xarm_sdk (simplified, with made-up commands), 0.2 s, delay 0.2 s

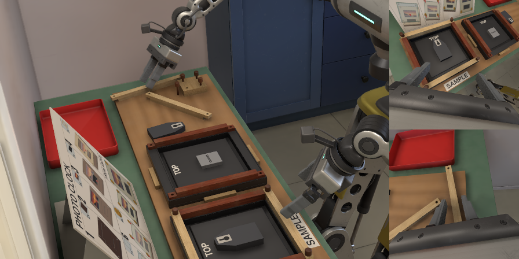R 471 -527 49, 64 6 -77, 10 -100 0, 35. L 388 213 143, 45 -46 -77, -71 -71 0, 110. Base. Camera 872 1083 955, -26 -79 -55, -93 36 -8
right.set_servo_cartesian([471.2, -526.7, 48.9, -179.8, -40.1, 5.3])
right.set_gripper_position(272)
left.set_servo_cartesian([388.1, 213.0, 143.1, 180.0, -40.1, -45.1])
left.set_gripper_position(850)
base.move(0.0, 0.0, 0.0)

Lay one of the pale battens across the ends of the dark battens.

right.set_servo_cartesian([470.9, -527.4, 36.1, -179.9, -40.0, 5.4])
left.set_servo_cartesian([388.2, 212.7, 143.4, 180.0, -40.0, -45.1])
base.move(-0.2, 0.0, 0.0)
